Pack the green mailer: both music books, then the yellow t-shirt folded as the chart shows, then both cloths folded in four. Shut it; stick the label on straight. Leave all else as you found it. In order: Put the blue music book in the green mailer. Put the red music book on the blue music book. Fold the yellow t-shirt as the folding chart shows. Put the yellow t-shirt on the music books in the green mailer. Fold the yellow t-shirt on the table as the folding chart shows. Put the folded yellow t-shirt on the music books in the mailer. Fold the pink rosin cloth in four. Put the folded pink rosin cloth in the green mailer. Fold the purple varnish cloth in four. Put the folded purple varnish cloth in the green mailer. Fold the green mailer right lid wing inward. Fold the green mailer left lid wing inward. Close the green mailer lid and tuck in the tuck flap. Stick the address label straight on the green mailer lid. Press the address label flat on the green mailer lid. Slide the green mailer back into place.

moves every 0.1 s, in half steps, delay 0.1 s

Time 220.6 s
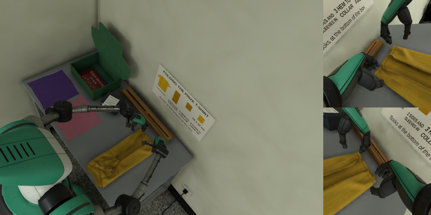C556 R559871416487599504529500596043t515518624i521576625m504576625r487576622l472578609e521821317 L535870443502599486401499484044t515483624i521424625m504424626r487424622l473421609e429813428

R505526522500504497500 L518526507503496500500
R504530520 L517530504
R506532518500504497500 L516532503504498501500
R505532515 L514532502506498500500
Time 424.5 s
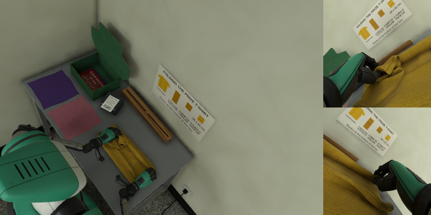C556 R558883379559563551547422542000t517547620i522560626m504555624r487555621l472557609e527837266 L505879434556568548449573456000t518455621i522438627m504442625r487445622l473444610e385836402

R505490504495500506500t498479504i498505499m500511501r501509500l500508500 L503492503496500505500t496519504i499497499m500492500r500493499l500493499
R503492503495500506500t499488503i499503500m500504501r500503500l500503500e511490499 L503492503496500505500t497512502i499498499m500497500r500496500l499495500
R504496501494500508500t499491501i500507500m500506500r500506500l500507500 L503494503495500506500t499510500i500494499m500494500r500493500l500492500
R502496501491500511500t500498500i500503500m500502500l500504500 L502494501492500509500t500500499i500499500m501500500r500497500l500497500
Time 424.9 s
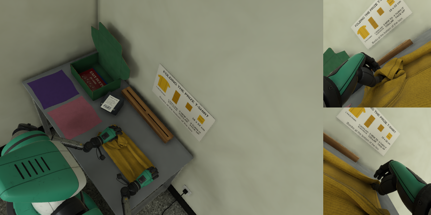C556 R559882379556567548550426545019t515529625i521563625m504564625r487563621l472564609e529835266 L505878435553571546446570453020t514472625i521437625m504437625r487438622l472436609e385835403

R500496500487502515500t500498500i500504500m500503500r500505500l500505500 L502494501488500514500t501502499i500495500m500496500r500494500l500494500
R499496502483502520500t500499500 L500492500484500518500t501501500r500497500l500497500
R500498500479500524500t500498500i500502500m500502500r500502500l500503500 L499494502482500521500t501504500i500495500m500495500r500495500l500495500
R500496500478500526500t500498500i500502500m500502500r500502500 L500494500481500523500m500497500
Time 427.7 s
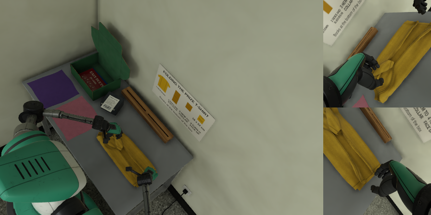C556 R546869363494599487548514587033t514523624i521571625m504571625r487572621l472574609e545813263 L497862420492600497407491464035t515478624i521428625m504428625r487428622l473426609e393814424

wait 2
R497500497500496500500 L510498498500504500500
R497500495501490498500t501499500 L518498494501510498500
R497500492504484498500 L526496494501514498500
R496500489505482497500 L533496492501516498500
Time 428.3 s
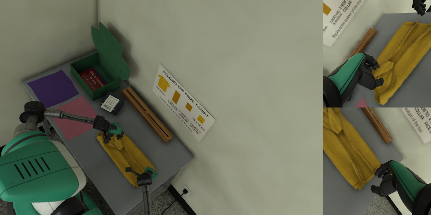C556 R546869363495599488544513589034t515523624i521571625m504571625r487572621l472574609e545813261 L499862420492600498406492468035t515478624i521428625m504428625r487428622l473426609e396815424

R495498488505478497500 L539494491504518498500
R495500485505476497500m500501500l500501500 L542496488504520498500
R493500486505474497500 L546494489503522497500
R495500485507472495500 L549496486503524497500
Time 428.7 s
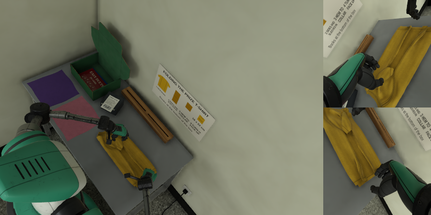C556 R545869360500600492529508595034t515522624i521571625m504572625r487572621l472574609e545811256 L507861418493600501402493481035t515478624i521428625m504428625r487428622l473426609e404817424

R495500485507472495500 L551494486503526497500
R493500486507472495500t500499500i500501500r500501500 L552494482503526497500
R495500488505470497500 L552494479504526495500
R496500489505472497500 L552496476505526497500
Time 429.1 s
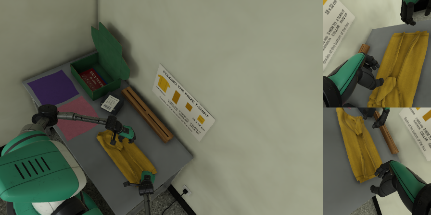C556 R544869358505600497509503600035t515522624i521572625m504572625r487572621l472574609e544808251 L518860415495600504400495500035t515478624i521428625m504428625r487428622l473426609e414818423

R498498490505474497500 L552498473504526498500
R498500493505476497500 L553498469503526497500
R498500499505476497500 L555502460503526497500
R496504502505476497500 L559506453504526498500
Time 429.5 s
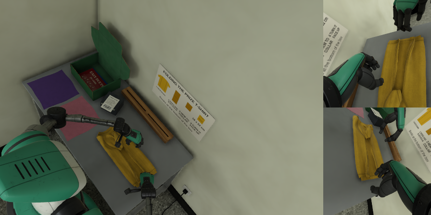C556 R543869356507600502490499600036t515521624i521572625m504572625r487573622l472574609e544806249 L530860409498600507402496519035t515478624i521428625m504428625r487428622l473426609e425819420

R495506506505476497500 L568512439504528498500
R494510508504476498500 L574520429504530498500
R492512512504476498500 L576524426504530498500
R492514512506478500500 L574528426504528498500e581492451
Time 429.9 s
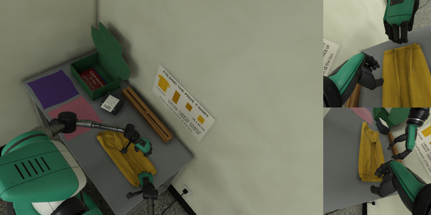C556 R542871358509599507473496596036t515521624i521572625m504572625r487573622l472574609e544807250 L544863396500599510408496538035t515478624i521428625m504428625r487428622l473426609e442819412

R492514512504482498500 L563528435504524498500
R494516510503488500500 L551528446503516500500
R492516509 L534530460501508498500
R496518505500498500500 L521530473
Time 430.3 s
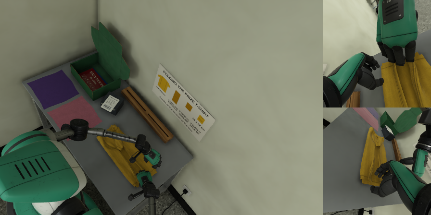C556 R541874360508599511462493592036t515521624i521572625m504572625r487573622l472574609e544809253 L557869384501599512415495552035t515478624i521428625m504428625r487428622l473426609e454818403

R496522505 L513532482
R496524505 L510532485500500500500
R497520503 L508528488
R500512503 L506520492
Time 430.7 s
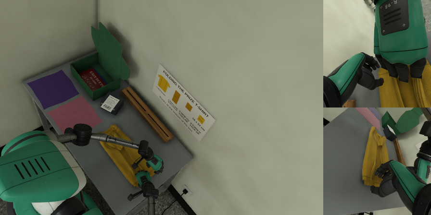C556 R540879361508599510462494592036t515521624i521572625m504572625r487573622l472574609e544811254 L560876380501599512415495552035t515478624i521428625m504428625r487428622l473426609e457820398

R502506501 L504510495
R500502500
hold
hold
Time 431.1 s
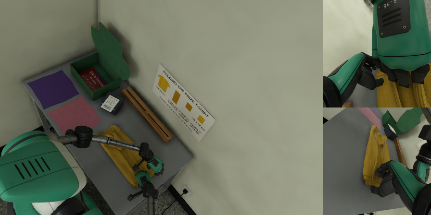C556 R540880362508599511462493592036t515521624i521572625m504572625r487573622l472574609e544811255 L561878379502599512415495552035t515478624i521428625m504428625r487428622l473426609e458820397

hold
R498502499 L500504500
R497506497 L500508500
R497512497 L500510500
R497514497 L500512500
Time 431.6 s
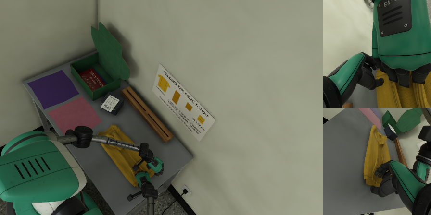C556 R540881361508599511462493592036t515521624i521572625m504572625r487573622l472574609e544812254 L561879379502599512415495552035t515478624i521428625m504428625r487428622l473426609e458820397

R495514496 L500514500
R495512496 L500514500
R497510495 L500510500
R497508497 L499508502
